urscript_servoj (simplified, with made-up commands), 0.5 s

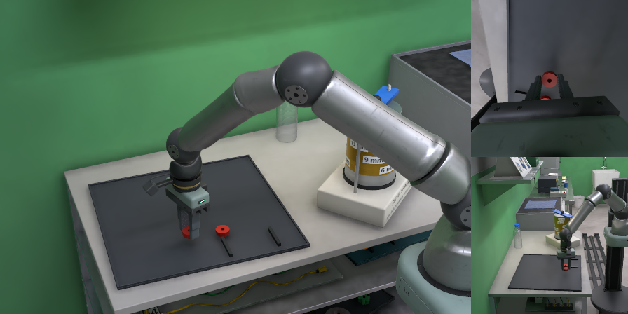R joints 34 51 -17 85 18 46 -73, 465 -419 780, 0 0 -100, 27 -96 0, 32. Torso joints 466. Camera 820 860 1761, -30 -81 -51, -93 36 -2
servoj([0.5862, 0.8938, -0.2959, 1.4867, 0.3226, 0.8071, -1.2753])
rq_move(181)
set_torso([0.466])

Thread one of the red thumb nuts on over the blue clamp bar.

servoj([0.6578, 0.6277, -0.3073, 1.7266, 0.2419, 0.8224, -1.4448])
rq_move(190)
